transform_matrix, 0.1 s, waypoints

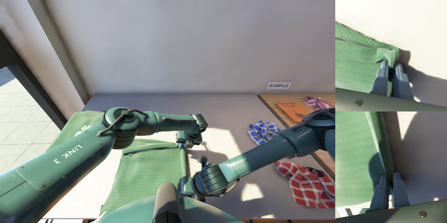R 283 -79 832, 13 22 -97, 0 -98 -22, 9. L 489 -78 832, 13 20 -97, 1 -98 -20, 11. Base. Head 0 41. Camera 113 0 1403, 75 0 -66, 0 -100 0
right matrix: 0.991 0.000 0.132 0.283 -0.030 -0.975 0.220 -0.079 0.129 -0.222 -0.967 0.832; gripper: 0.009
left matrix: 0.991 0.011 0.134 0.489 -0.017 -0.979 0.202 -0.078 0.133 -0.202 -0.970 0.832; gripper: 0.011
base: 0.000 0.000 0.000
head: -0.001 0.722

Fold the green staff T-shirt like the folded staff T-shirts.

right matrix: 0.991 -0.002 0.131 0.282 -0.031 -0.974 0.225 -0.079 0.127 -0.227 -0.966 0.832; gripper: 0.022
left matrix: 0.991 0.011 0.134 0.489 -0.016 -0.979 0.202 -0.078 0.134 -0.202 -0.970 0.831; gripper: 0.022
head: -0.001 0.735
